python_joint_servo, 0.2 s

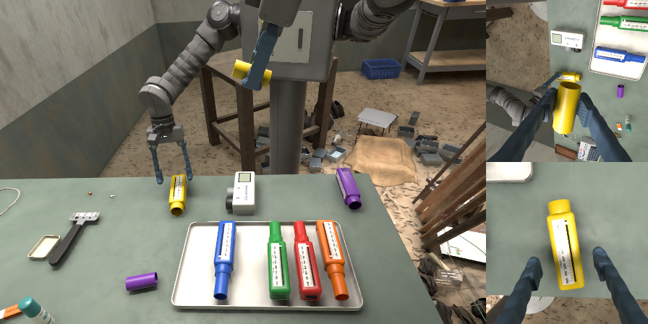R joints 38 35 -33 106 98 -132 61, 546 -227 74, 18 10 -98, 46 -89 0, 75. L joints 109 11 -81 36 -118 143 85, 620 69 440, -21 -38 -90, 94 17 -29, 27. Camera 1073 225 609, -74 -31 -60, -35 94 -6
right.servo_j([0.670, 0.607, -0.583, 1.852, 1.712, -2.296, 1.060])
right.gripper.move(0.075)
left.servo_j([1.900, 0.184, -1.413, 0.636, -2.054, 2.497, 1.477])
left.gripper.move(0.027)

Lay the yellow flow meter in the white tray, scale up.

right.servo_j([0.618, 0.576, -0.572, 1.821, 1.608, -2.241, 0.985])
left.gripper.move(0.014)
